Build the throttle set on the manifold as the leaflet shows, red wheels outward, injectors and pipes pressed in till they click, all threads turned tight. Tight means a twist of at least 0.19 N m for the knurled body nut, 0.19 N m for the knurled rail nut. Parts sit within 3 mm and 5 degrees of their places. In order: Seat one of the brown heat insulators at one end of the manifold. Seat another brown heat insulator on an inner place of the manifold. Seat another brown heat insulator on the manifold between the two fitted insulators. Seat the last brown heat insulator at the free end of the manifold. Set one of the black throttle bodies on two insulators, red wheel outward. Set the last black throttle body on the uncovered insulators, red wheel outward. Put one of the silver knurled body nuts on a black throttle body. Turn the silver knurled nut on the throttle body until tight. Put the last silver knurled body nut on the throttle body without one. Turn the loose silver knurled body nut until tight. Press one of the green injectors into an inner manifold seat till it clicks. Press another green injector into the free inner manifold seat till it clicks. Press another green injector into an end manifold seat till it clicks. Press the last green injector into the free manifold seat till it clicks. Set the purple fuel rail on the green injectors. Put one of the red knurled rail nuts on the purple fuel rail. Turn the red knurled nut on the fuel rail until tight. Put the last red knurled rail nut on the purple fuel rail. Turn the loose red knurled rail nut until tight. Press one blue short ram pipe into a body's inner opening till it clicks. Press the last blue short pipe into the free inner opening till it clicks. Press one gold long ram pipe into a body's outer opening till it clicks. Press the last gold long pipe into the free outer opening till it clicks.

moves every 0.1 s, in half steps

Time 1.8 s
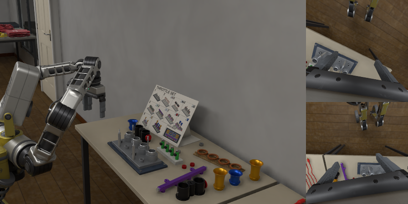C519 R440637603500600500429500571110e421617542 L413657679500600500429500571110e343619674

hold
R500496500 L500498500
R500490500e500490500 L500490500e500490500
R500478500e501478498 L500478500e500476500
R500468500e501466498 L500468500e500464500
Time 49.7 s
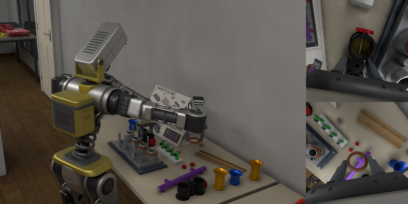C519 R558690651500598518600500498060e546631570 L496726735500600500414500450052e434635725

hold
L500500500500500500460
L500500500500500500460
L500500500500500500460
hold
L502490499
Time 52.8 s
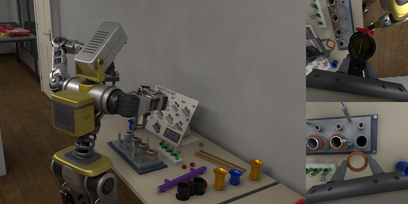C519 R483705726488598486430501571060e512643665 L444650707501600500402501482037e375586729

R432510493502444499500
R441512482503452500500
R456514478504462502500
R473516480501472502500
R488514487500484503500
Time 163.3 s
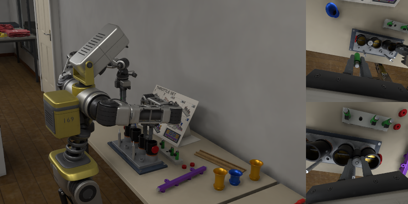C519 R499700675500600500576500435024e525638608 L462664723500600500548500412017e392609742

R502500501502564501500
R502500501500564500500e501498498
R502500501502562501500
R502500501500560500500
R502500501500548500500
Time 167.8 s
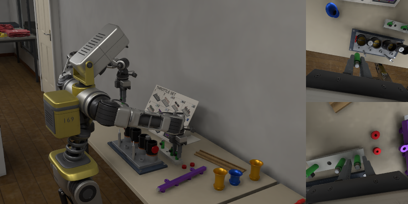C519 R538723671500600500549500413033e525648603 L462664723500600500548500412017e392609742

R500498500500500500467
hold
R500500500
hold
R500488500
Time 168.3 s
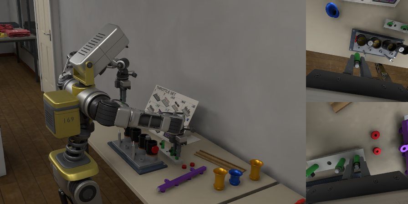C519 R538723671500600500549500413017e525648603 L462664723500600500548500412017e392609742

R500468500
R492442502
R476418501500502500500
R458404502501504498500
R443406503503506499500
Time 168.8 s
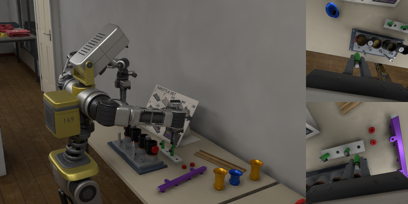C519 R532703672501600501547501412017e528640600 L462664723500600500548500412017e392609742

R430416502502506501500
R422424499501504503500
R413432498502504504500
R406442498502502504500
R398456498501500506500
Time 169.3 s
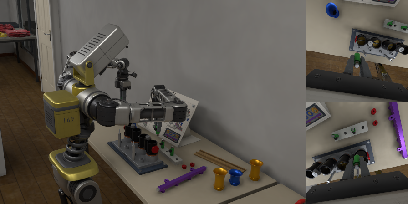C519 R509684672499600504544504410017e529631600 L462664723500600500548500412017e392609742

R393472499501498506500e491484528
R395496503499496504500
R401526509498494503500
R417556518497492501500
R440582523496492495500
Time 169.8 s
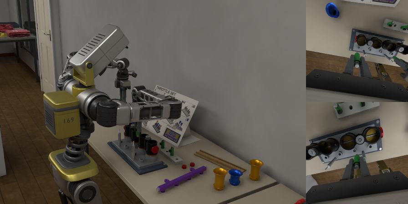C519 R483690674497600502548503412017e525633611 L462664723500600500548500412017e392610742

R465590520496494495500
R481586514498496496500
R493570507
R498548503
R501528503
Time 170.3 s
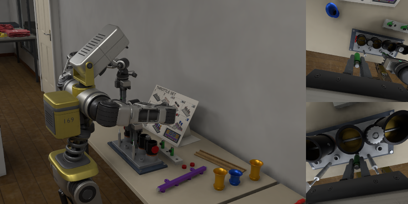C519 R480709677500600500550500414017e519643617 L462664723500600500548500412017e392610742

hold
R500502500
hold
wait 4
R501504498
R502514497501500498500
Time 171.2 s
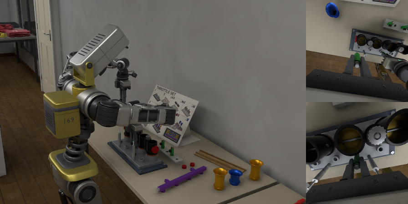C519 R480710677500600500550500414017e519644617 L462664723500600500548500412017e392610742

R501524498
R500530500
R500530500
R503532499
R503528499
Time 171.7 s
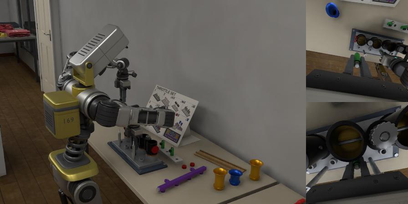C519 R480716677501600501550501414017e518647617 L462664723500600500548500412017e392610742

R501534498
R501536498498502499500
hold
R503536499
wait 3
R503530499
R503524499
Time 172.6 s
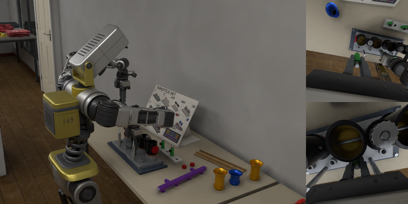C519 R480716677501600501550500413017e518647617 L461664723500600500548500412017e392610742

R503518499
R503512499
R503510499
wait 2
R503502499
R503496499
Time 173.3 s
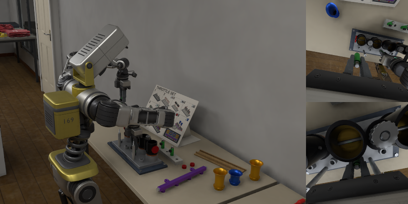C519 R480716677501600501550500413017e518647617 L462664723500600500548500412017e392610742

hold
R503494499
hold
hold
R500500500500500500500
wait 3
R500500500500500500516
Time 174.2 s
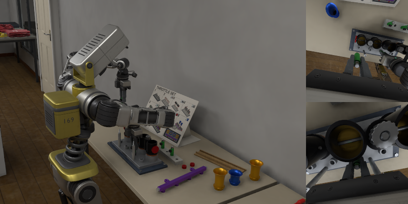C519 R480716677501600501550500413022e518647617 L462664723500600500548500412017e392610742

hold
hold
hold
R500492500
R501470498
R504442501
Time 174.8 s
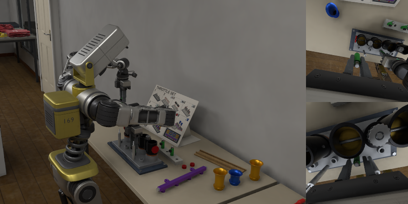C519 R480712677501600501550500413033e519645617 L462664723500600500548500412017e392610742

R509414501498502499500
R522402503497502498500
R552412505493500496500
R578436508493500496500
R599468510495500497500
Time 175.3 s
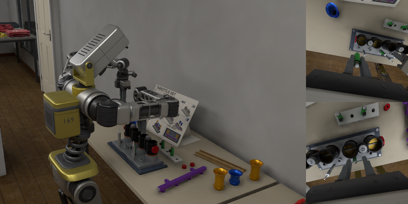C519 R493690678504600497549496413033e522633615 L462664723500600500548500412017e392610742

R608498511497498498500
R607524512500496500500
R602542512503498502500
R602550509505500503500
R593552508505502503500
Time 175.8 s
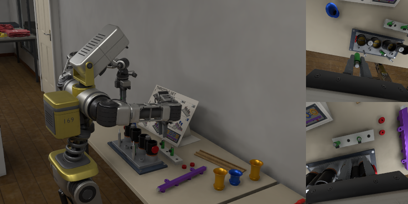C519 R521699681502600498550497414033e525635611 L462664723500600500548500412017e392610742

R579550506503504502500
R561544506503504502500
R538534503
R518524502
R506512502
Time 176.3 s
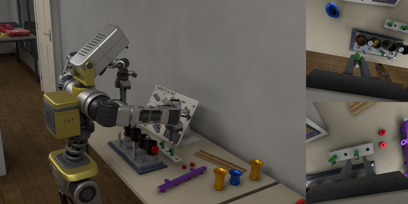C519 R533708682500600500549500413033e523641612 L462664723500600500548500412017e392610742

hold
hold
hold
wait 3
R496520502500502500500
R493538503
